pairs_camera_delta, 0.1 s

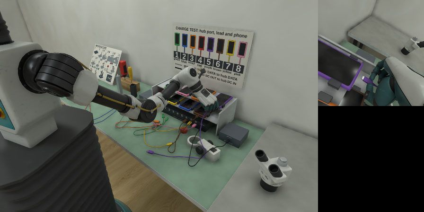R 263 24 989, 18 75 64, 73 33 -60, 2, tips 19 34 107, 19 57 108, 7 45 63, -10 43 55, -22 42 50. Base. Camera 1442, -4 -85 -52

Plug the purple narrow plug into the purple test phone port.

position x=+1 y=-1 z=+0 rotation rx=-0.1 ry=-1.0 rz=-0.5 grip=-2 thumb thumb_x=+1 thumb_y=+9 thumb_z=-5 index index_x=+1 index_y=-9 index_z=-5 middle middle_x=+0 middle_y=+1 middle_z=-1 ring ring_x=-1 ring_y=+0 ring_z=+0 little little_x=+0 little_y=+0 little_z=+0 | base forward=+0 left=+0 turn_left=+0.0
